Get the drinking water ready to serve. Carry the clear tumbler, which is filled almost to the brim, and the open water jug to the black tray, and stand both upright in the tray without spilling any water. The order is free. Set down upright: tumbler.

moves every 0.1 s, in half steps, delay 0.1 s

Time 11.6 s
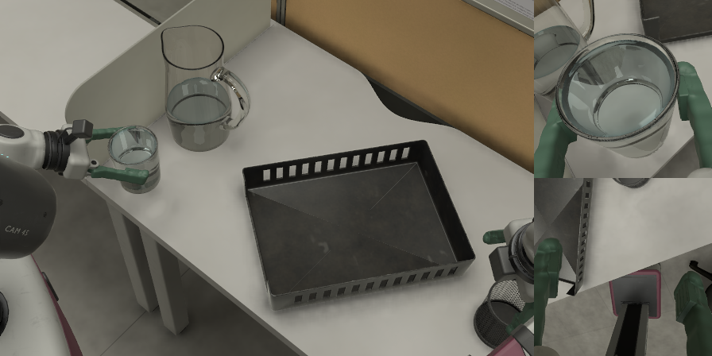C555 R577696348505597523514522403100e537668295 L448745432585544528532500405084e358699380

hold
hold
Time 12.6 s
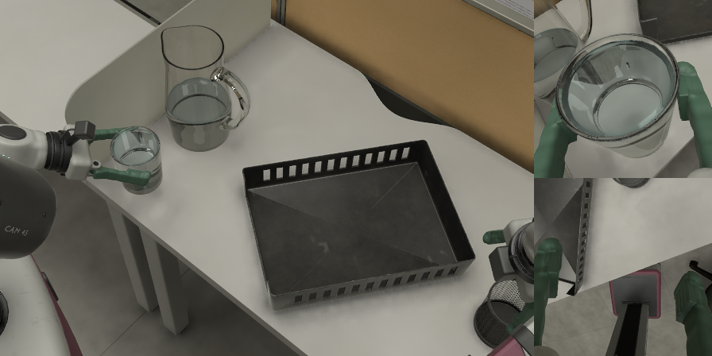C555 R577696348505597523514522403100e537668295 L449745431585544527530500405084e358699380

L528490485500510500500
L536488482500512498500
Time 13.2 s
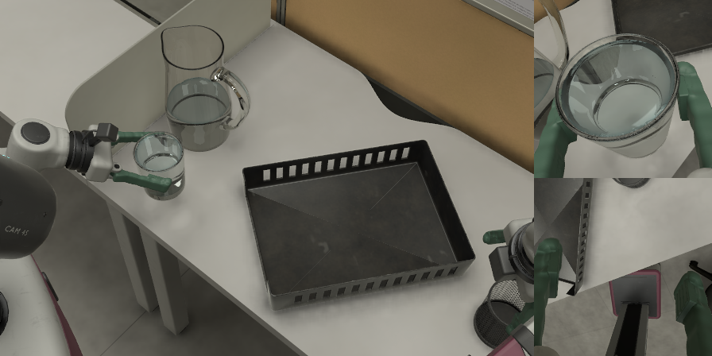C555 R577696348505597523514522403100e537668295 L461742426588544517519500402084e364702386

L560482483500514500500
L566482485500512500500
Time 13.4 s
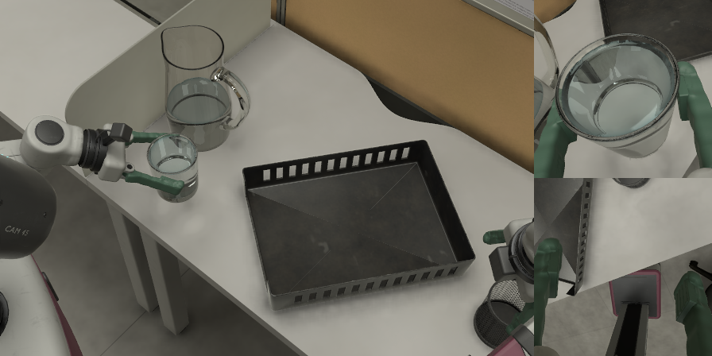C555 R577696348505597523514522403100e537668295 L467741424589544512514500401084e367704389

L570482490500510500500
L573482492500510500500
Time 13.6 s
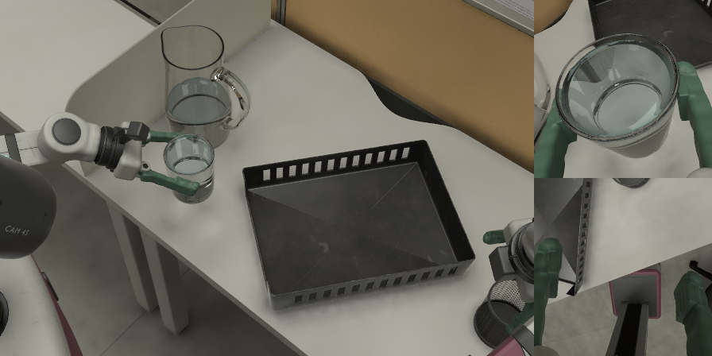C555 R577696348505597523514522403100e537668295 L477739422589544507508500400084e375708395

L577482493500508500500
L581486493500506498500
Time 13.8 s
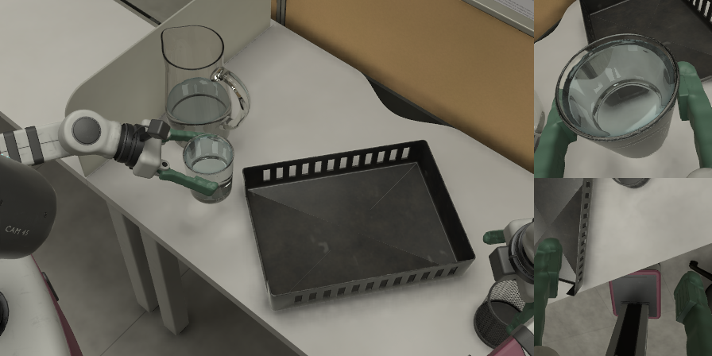C555 R577696348505597523514522403100e537668295 L483738422590544505505500400084e379709396

L585490496500506498500
L585496496500506500500
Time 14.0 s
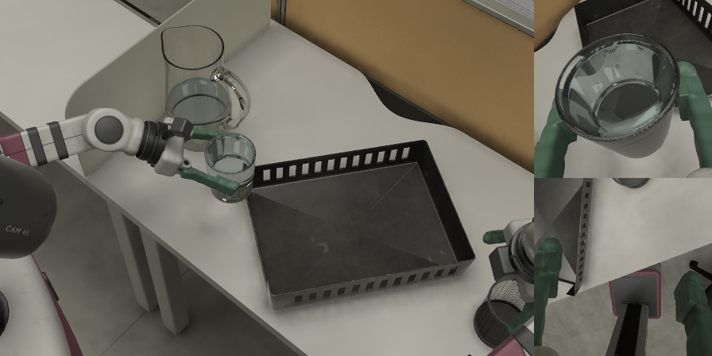C555 R577696348505597523514522403100e537668295 L492737422590544503503500400084e387713398

L585502494500504500500
L585508492
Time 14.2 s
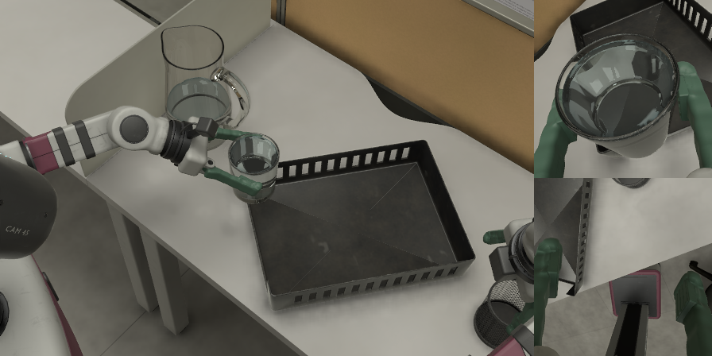C555 R577696348505597523514522403100e537668295 L502737421590544501501500400084e397717399

L584512489500502498500
L582516485
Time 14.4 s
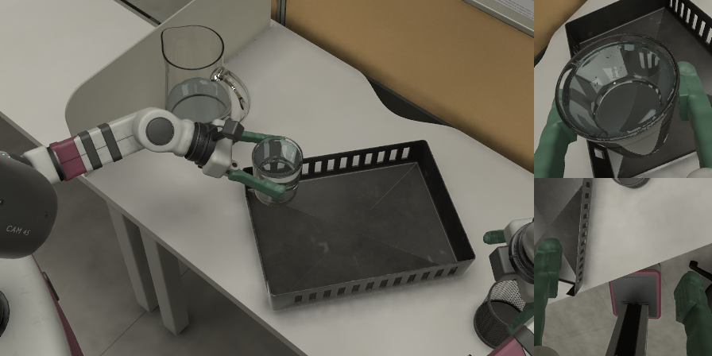C555 R577696348505597523514522403100e537668295 L511739421590544500500500400084e407720398

L581518481500502500500
L577520477500502500500
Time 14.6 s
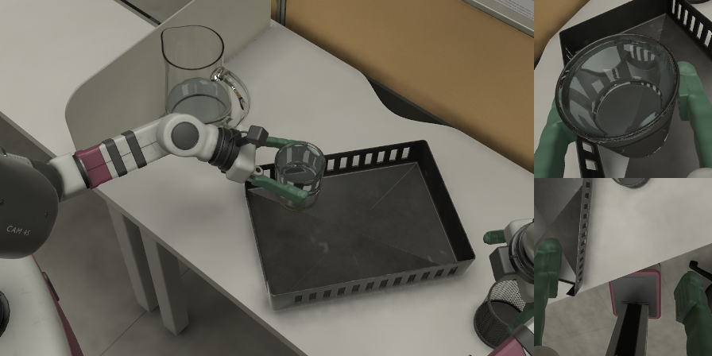C555 R577696348505597523514522403100e537668295 L521741420590544499499500400084e417722397

L575520474
L573522474
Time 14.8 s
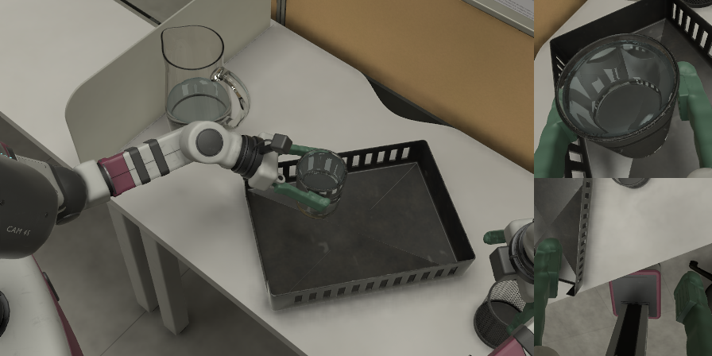C555 R577696348505597523514522403100e537668295 L530744418590544498498500400084e426722394

L569520474500502498500
L563520473
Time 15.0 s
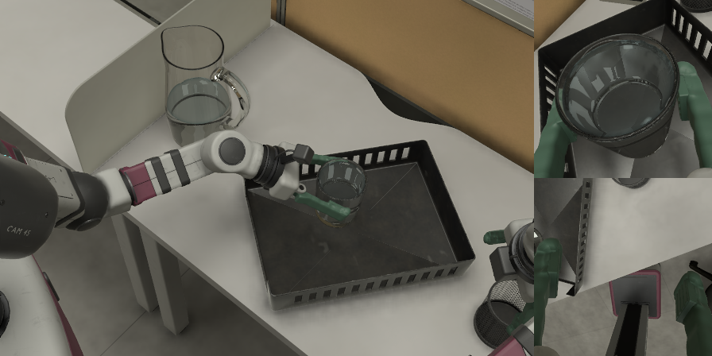C555 R577696348505597523514522403100e537668295 L538747415590544498498500400084e434722392

L559520475
L551520480
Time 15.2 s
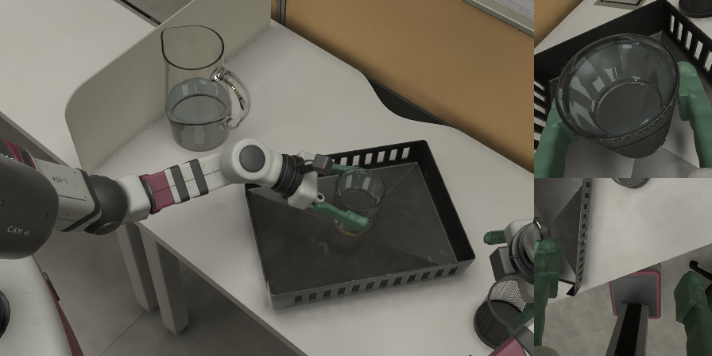C555 R577697348505597523514522403100e537668295 L545750412590544497497500400084e442720390

L542518483
L532516485
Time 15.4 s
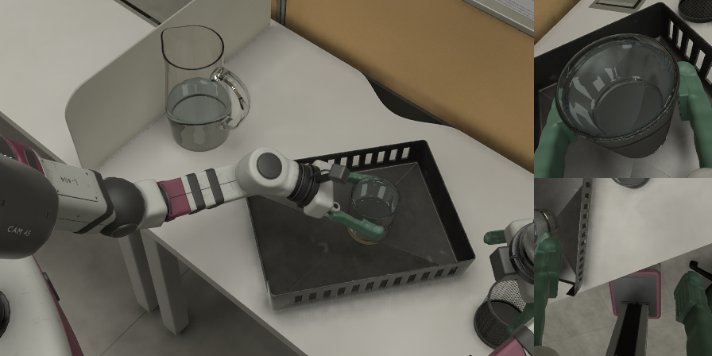C555 R577697348505597523514522403100e537668295 L553753410590544497497500400084e451717387

L523514489
L515514494
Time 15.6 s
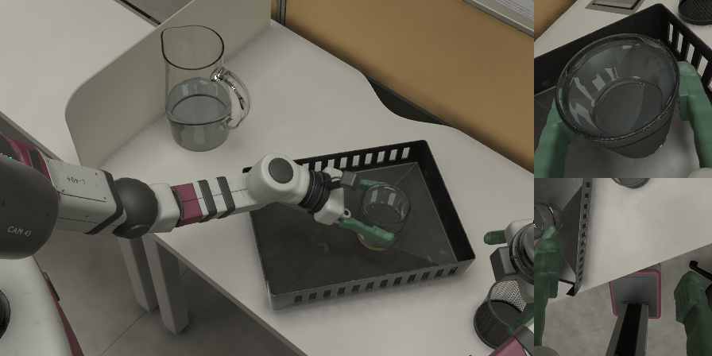C555 R577697348505597523514522403100e537668295 L555755409590544497497500400084e453716386

L511512495
L504508496
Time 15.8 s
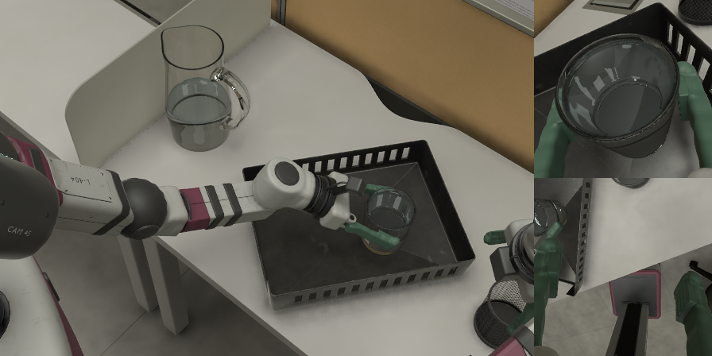C555 R577697348505597523514522403100e537668295 L557757408590544497497500400084e456715385

L502504496
L500504498
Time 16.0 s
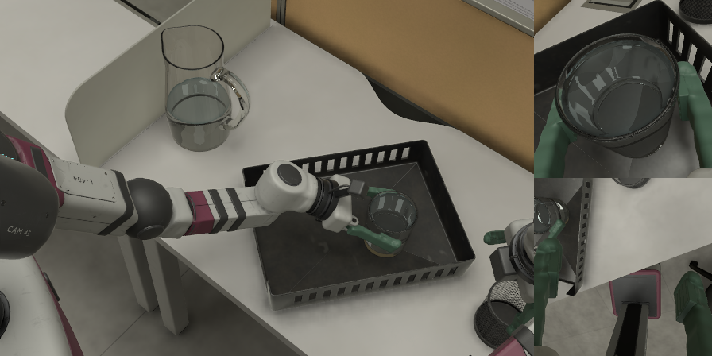C555 R577697348505597523514522403100e537668295 L558758408590544498497500400084e458714385

hold
L498498500
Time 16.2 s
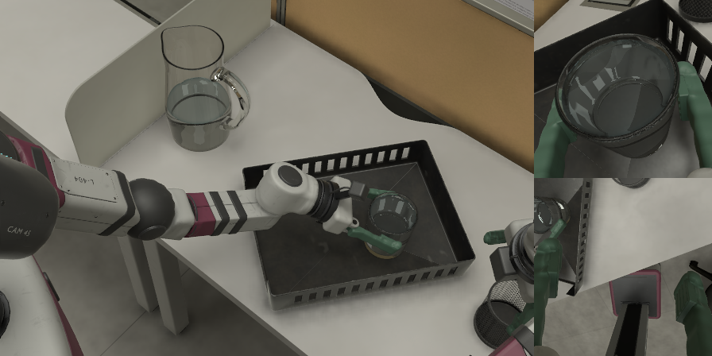C555 R577697348505597523514522403100e537668295 L559759407590544498497500400084e459714384

L498500500500500500516
hold
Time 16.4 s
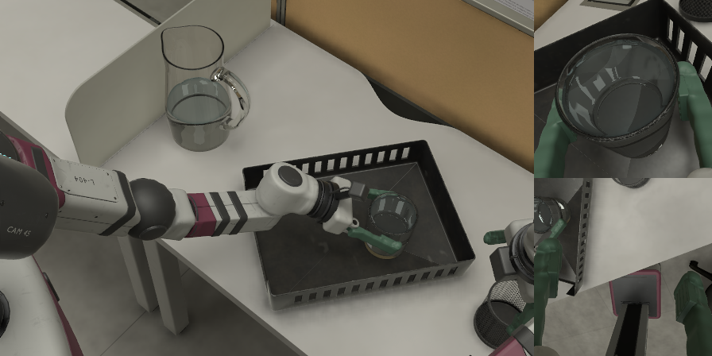C555 R577696348505597523514522403100e537668295 L559759408590544498497500400084e459713384

hold
hold
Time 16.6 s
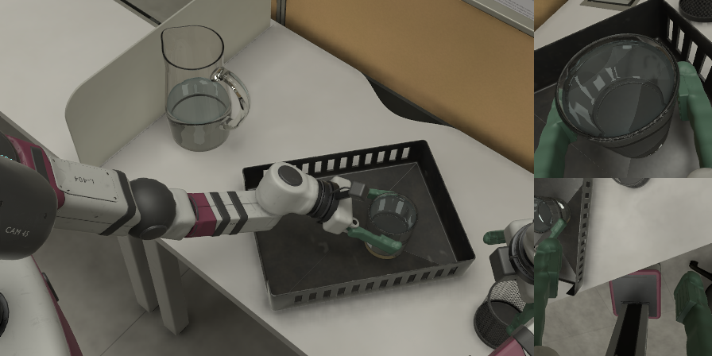C555 R577696348505597523514522403100e537668295 L559759408590544498497500400084e459713384

hold
hold
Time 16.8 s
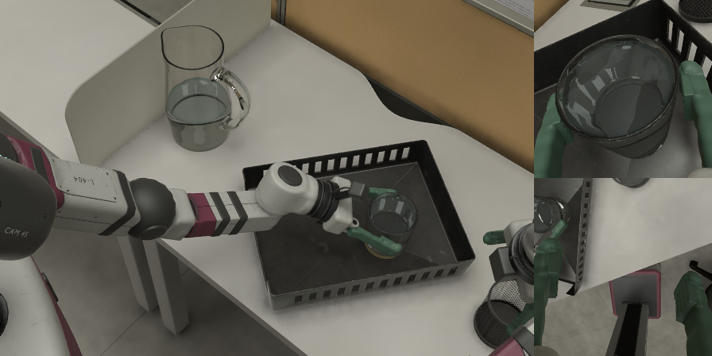C555 R577696348505597523514522403100e537668295 L558759407590544498497500400096e459713384

hold
hold
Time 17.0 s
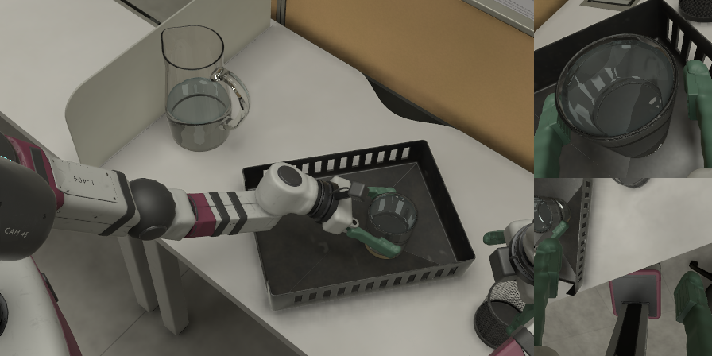C555 R577696348505597523514522403100e537668295 L558759407590544498497500400100e459713384

hold
hold
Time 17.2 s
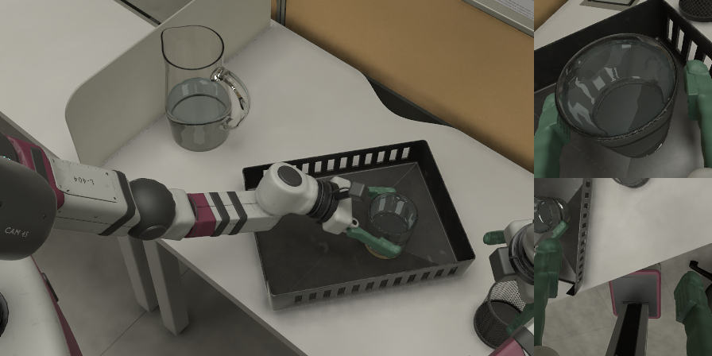C555 R577696348505597523514522403100e537668295 L558759407590544498497500400100e459713384

hold
hold
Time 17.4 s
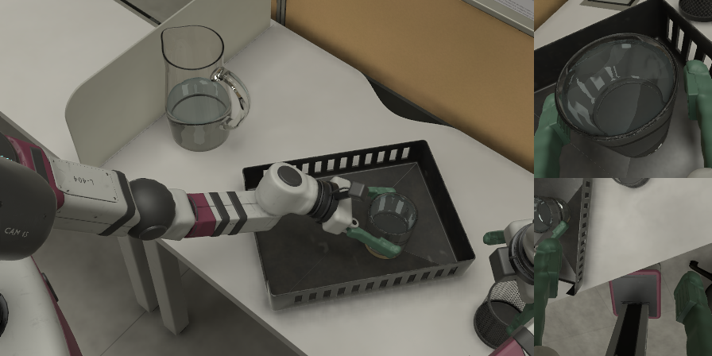C555 R577696348505597523514522403100e537668295 L558759407590544498497500400100e459713384

hold
hold
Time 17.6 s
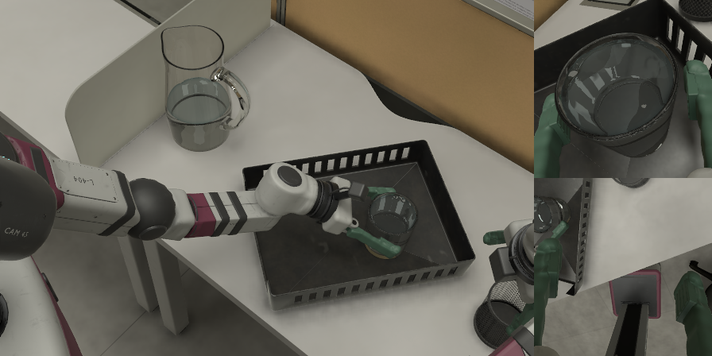C555 R577696348505597523514522403100e537668295 L558759407590544498497500400100e459713384

hold
L498498502
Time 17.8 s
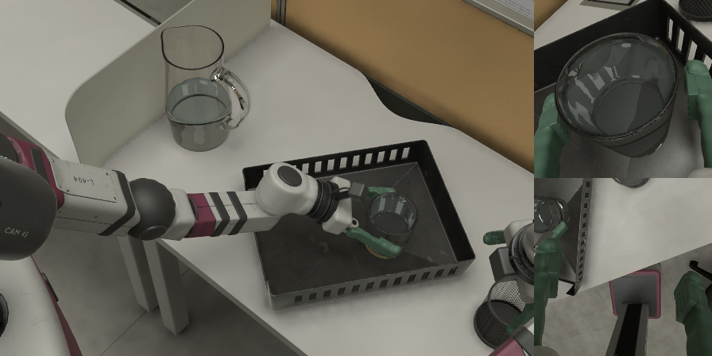C555 R577696348505597523514522403100e537668295 L558759407590544498497500400100e459713384

L496496502
L492494501
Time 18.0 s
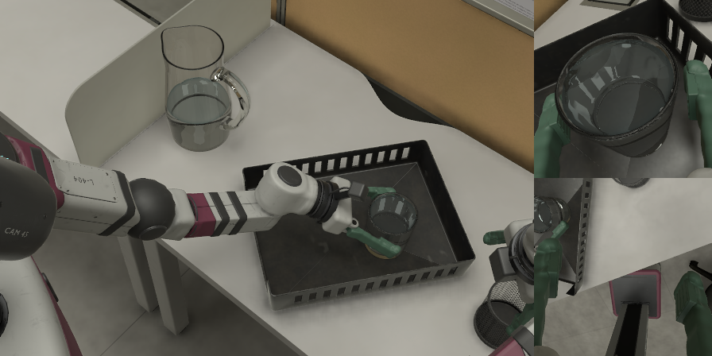C555 R577696348505597523514522403100e537668295 L558759408590544498498500400100e458714384

L484490500
L474484501500502498500
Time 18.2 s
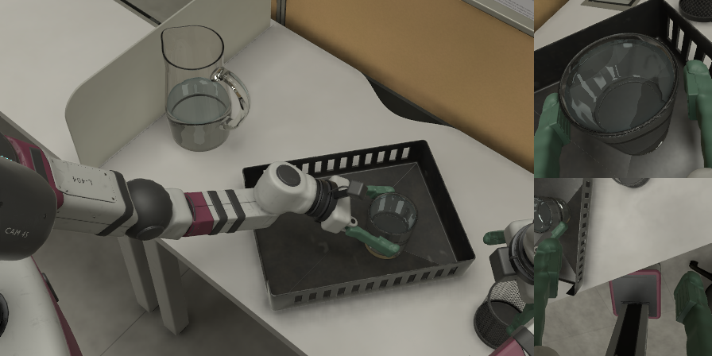C555 R577696348505597523514522403100e537668295 L558758408590544498497500400100e457714385

L465478504
L456474513500504502500
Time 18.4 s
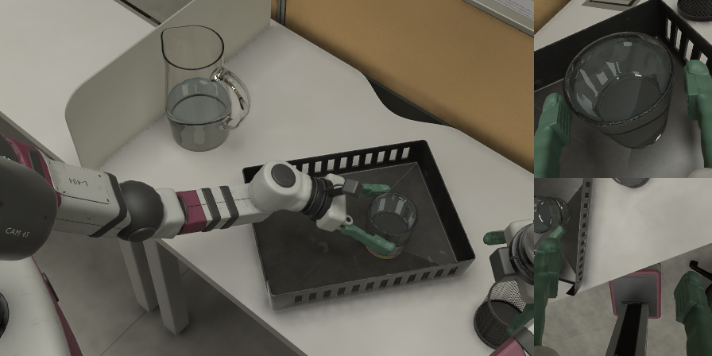C555 R577696348505597523514522403100e537668295 L555757408590544497497500400100e453717385

L451470521501508506500
L446466534502514514500
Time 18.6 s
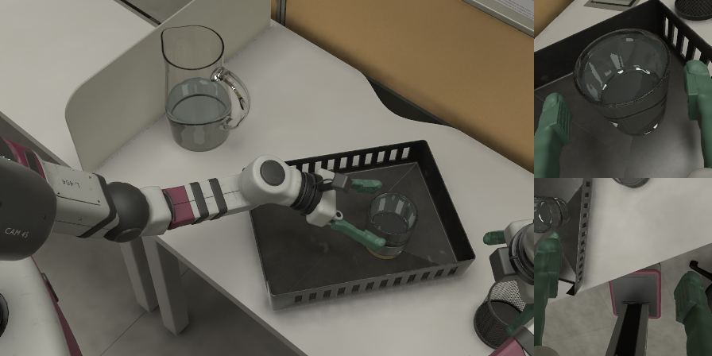C555 R577696348505597523514522403100e537668295 L550754409590544497496500400100e447719387

L444464546506518521489
L444464554507518523500
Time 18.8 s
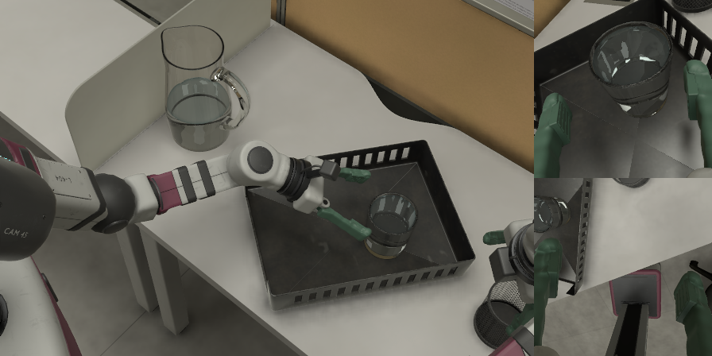C555 R577696348505597523514522403100e537668295 L544750412587549493492501400100e442719392

L445462558507518525478
L443460558507518525500
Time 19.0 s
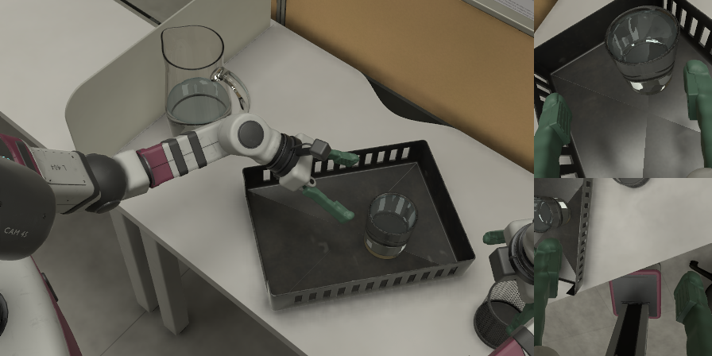C555 R577696348505597523514522403100e537668295 L538746418582556489485503401100e439716399

L441458558507518525471
L439460560507518523500
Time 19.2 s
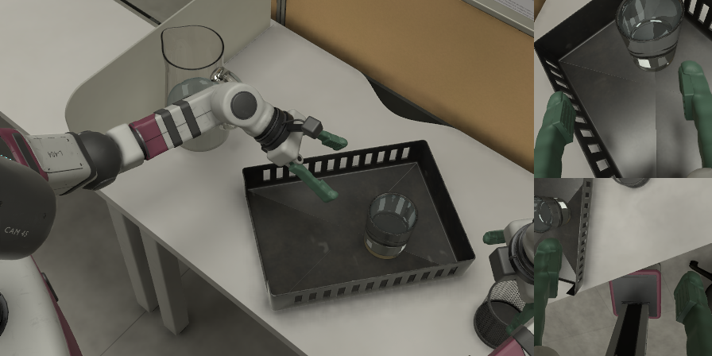C555 R577696348505597523514522403100e537668295 L531742425575564486478504402089e437711406

L435460561507520523476
L429460558507520523500
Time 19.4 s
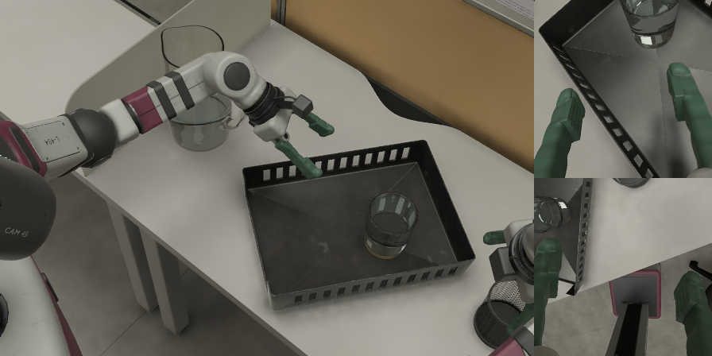C555 R577696348505597523514522403100e537668295 L525738431568571483472505404071e435706413

L427458556508518521488
L425458554508516519500
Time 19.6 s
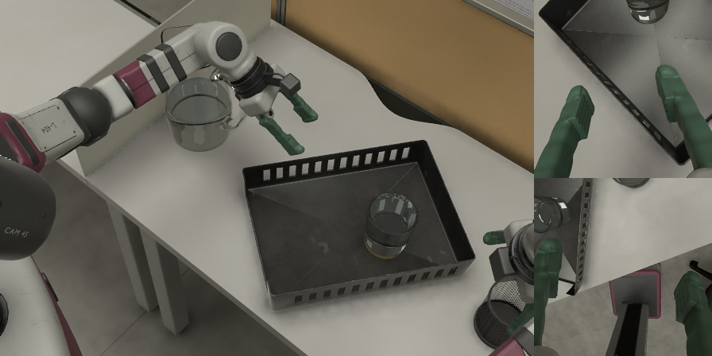C555 R577696348505597523514522403100e537668295 L517734438560577481464505407056e433700418

L425456554510516519500
L423458554510516521500
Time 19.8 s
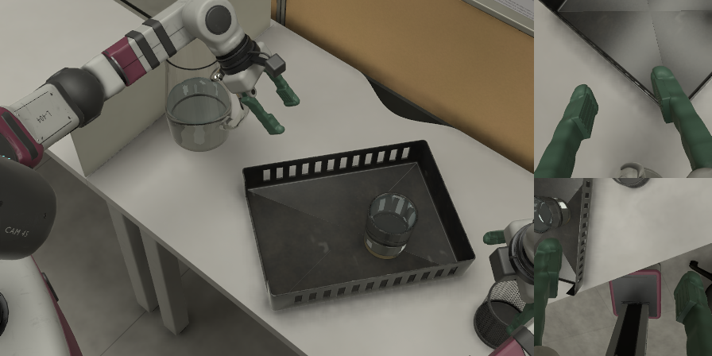C555 R577696348505597523514522403100e537668295 L508729444553582480458505409050e431695422

L424456552508516521500
L426458548506516521500
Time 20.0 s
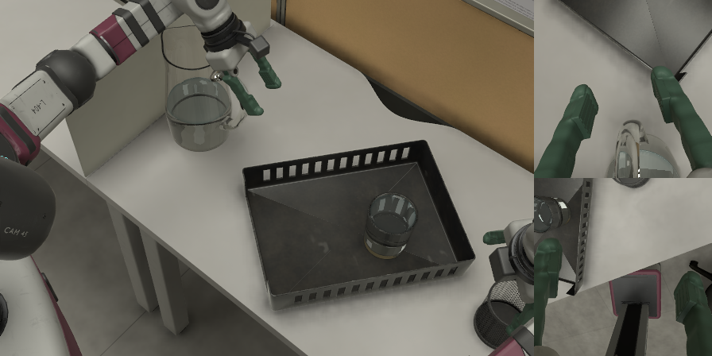C555 R577696348505597523514522403100e537668295 L500724450545587480453505412050e428689426

L433460545506514519500
L446468536506512517500
